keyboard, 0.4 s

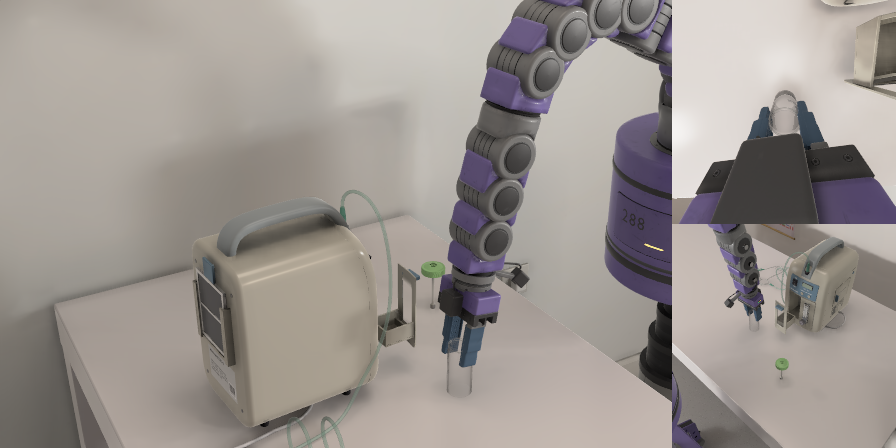R 174 880 1335, -15 99 -8, -51 0 86, 38. Base. Camera 1708, -1 43 90, 100 3 0

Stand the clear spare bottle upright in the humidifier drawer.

> r39 x38
